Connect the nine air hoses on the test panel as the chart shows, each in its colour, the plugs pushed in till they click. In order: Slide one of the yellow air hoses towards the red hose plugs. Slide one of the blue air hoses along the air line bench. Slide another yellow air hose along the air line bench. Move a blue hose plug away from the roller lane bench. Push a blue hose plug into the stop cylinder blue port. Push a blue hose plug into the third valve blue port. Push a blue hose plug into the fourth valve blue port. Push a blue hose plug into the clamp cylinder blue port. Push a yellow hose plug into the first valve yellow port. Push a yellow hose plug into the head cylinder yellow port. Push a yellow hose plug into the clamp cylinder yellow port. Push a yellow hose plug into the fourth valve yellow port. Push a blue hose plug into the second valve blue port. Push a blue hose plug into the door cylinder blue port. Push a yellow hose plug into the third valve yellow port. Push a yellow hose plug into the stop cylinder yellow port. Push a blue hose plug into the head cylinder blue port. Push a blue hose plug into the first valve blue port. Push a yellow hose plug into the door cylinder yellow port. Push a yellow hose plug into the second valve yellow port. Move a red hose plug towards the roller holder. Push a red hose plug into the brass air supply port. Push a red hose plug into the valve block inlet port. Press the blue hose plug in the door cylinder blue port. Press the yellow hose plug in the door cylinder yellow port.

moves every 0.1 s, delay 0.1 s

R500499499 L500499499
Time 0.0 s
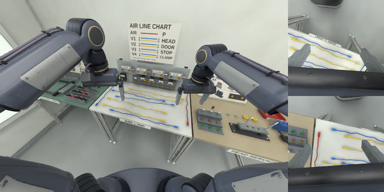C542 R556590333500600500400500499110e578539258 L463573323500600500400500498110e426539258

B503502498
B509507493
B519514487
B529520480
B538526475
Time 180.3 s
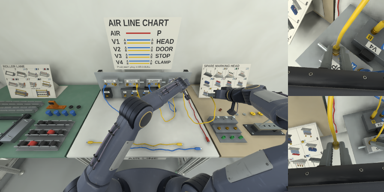C542 R608607368490566574401485500014e576539261 L571612400540555573418557501014e493568301

L499498507
hold
L499498503
L499499502502500500511
hold
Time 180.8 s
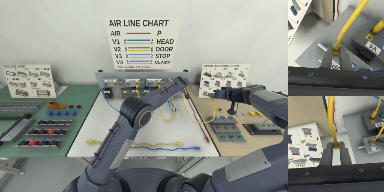C542 R609607368490566574401485500014e576539263 L571612401540557572418557500014e493570303

L499498502
L499499501
R498499498 L498497496
R490499497 L493489487
R480499496500500501500 L486483478500499500500
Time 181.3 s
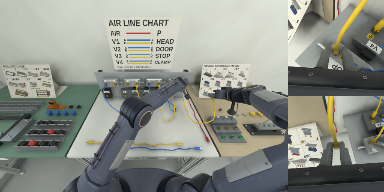C542 R608607368490566574401485500014e576539262 L571612401540556573418557501025e493569302

R464500495500500502500 L476479470499497500500e481466476
R452502493500500502500 L466482468498495501500
R445503493500500502500 L454490473497494501500
R444503493500500503500 L446500479497493502500
R443503493500500503500 L441504482496492502500
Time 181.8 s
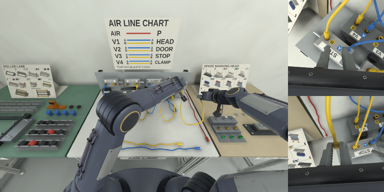C542 R587609366488566574402482500014e580540252 L555604387534558574418556494025e484553290

R443503493500500503500 L441505482496492502500
R444503493500500503500 L441504482497493502500
R446504494500500503500 L441505482497493502500
R450507498500500503500 L442505482497492502500
R455510503 L442505483497492502500
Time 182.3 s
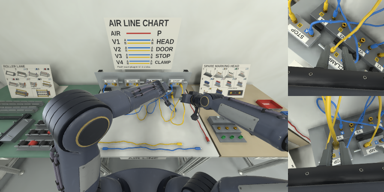C542 R559611363484565574403477499014e582541249 L525607378523563574418553480025e470542277

R461515509500500502500 L442504483497493502500
R467518515 L441504482496493502500
R473522522 L440504481496492502500
R480525527500500501500 L443505482497492502500
R486529531 L455504486498494501500
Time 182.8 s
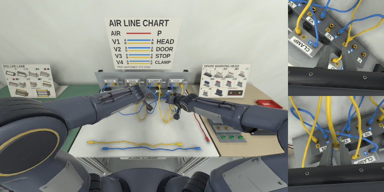C542 R542621371482565574403475499014e572538264 L495609369511567573420550467025e454536266

R490531535 L466502489498496501500
R492532537 L481501494499497501500
R493531536
R494525529
R496518521
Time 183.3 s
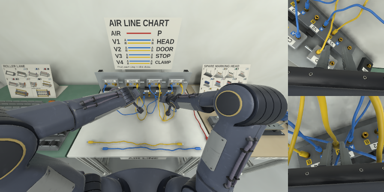C542 R536637389482565574403474499014e559543288 L484611365507569572421548461025e446536261

R498509511
hold
hold
hold
hold
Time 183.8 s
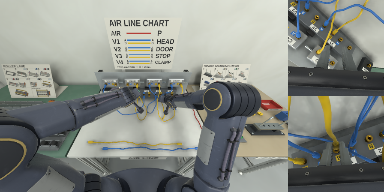C542 R536641393482565574403474499014e556547295 L484611365507569572421548461025e446536261

hold
hold
L500499499
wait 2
R501499504
R501499510
R501499514
